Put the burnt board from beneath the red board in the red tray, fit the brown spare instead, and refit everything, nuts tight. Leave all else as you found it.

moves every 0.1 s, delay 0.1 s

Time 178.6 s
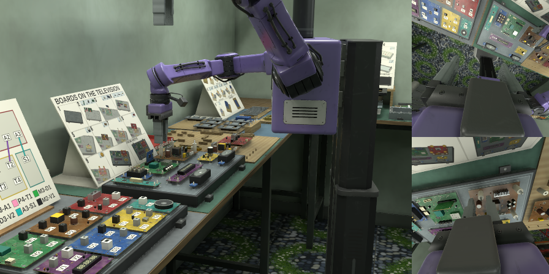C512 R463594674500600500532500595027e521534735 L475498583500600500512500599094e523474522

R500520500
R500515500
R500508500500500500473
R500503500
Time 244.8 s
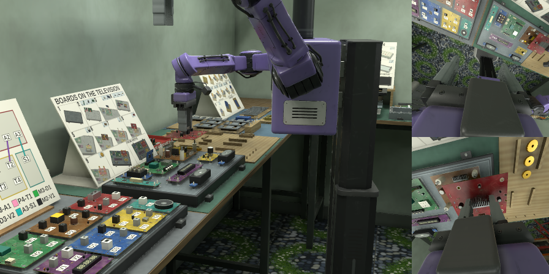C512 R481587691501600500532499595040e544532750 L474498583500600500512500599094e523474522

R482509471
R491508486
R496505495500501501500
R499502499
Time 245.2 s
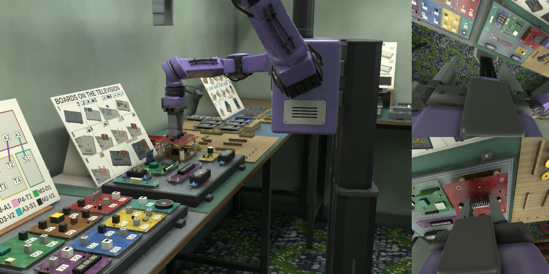C512 R475589681501600500532500595040e531534743 L474498583500600500512500599094e523474522

hold
hold
hold
R501503501
R501506501
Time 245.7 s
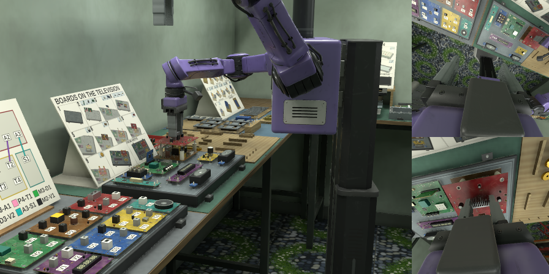C512 R475589681500600500533500594040e531534743 L475498583500600500512500599094e523474522

R501509501
R500509500
R500509500
R500509499
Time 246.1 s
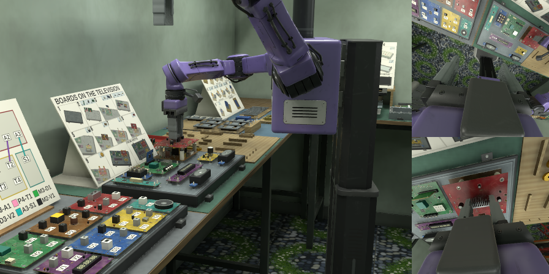C512 R475591681500600500533500594040e531535743 L475498583500600500512500599094e523474522

R500507500
hold
hold
R500500500500500500500
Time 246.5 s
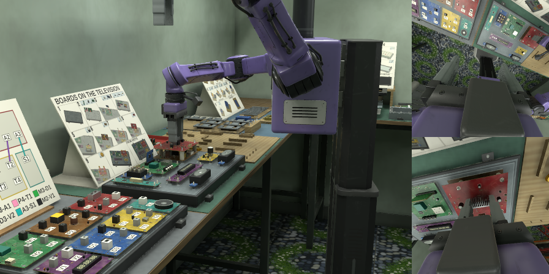C512 R475594681500600500533500594040e531536743 L475498583500600500512500599094e523474522

hold
R500500500
R500501500500500500510
R500501500500500500508
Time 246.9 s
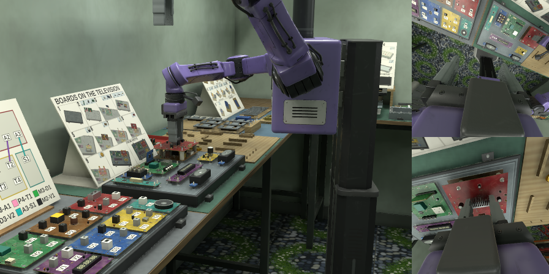C512 R475594681500600500533500594040e531536743 L475498583500600500512500599094e523474522

hold
R500500500
R500496500
R501488500
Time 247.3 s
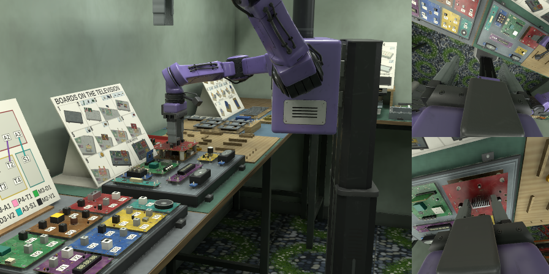C512 R475594681500600500533500594048e531536743 L475498583500600500512500599094e523474522

R503482507
R507478519e515490511
R513481537500500500495e532492520
R520488555e548491526
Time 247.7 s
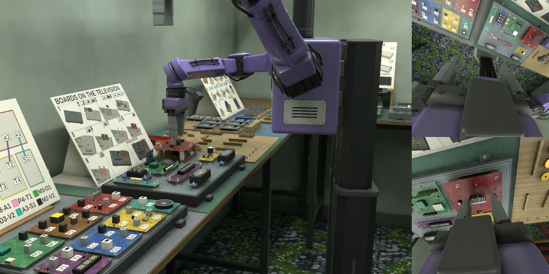C512 R476589684500600500533500594048e533534744 L474498583500600500512500599094e523474522

R525494569500500500497e561490528
R528498576e567489525
R529500578500499500497
R528501578
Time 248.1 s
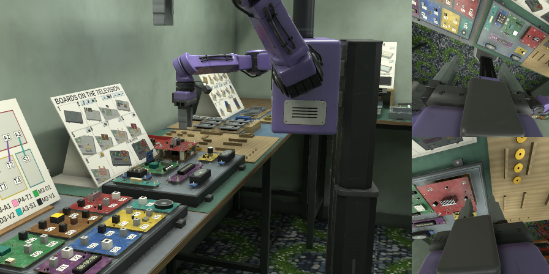C512 R484587704500600499533501594036e549531752 L475497584500600500512500599094e523474522

R526509571
R522522559
R516536542
R509546524
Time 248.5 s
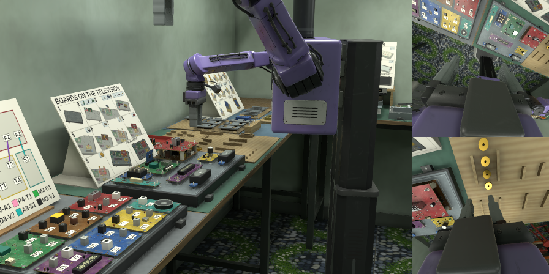C512 R492590726500600499532501595036e569527756 L475497583500600500512500599094e523474522

R504545511501500500497
R501537504
R500525501
hold
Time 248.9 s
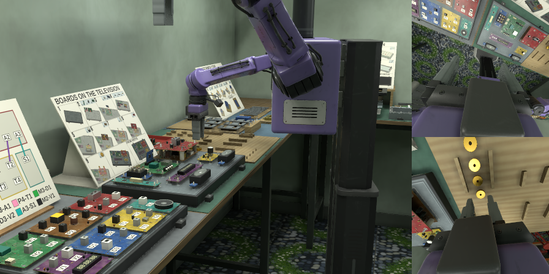C512 R493604730500600500532500595033e571528756 L474498583500600500512500599094e523474522

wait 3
R500500500
hold
hold
R501508500
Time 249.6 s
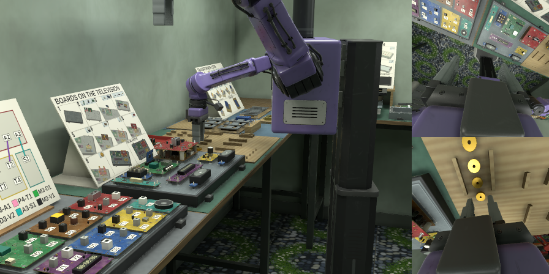C512 R493606730500600500532500595033e570528756 L475498583500600500512500599094e523474522

R501515500
R501522500
R500522500
R500516500
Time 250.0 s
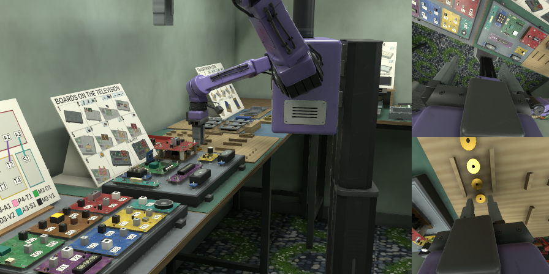C512 R493609730500600500532500595033e569529756 L475498583500600500512500599094e523474522

R500509500500500500467
hold
hold
hold
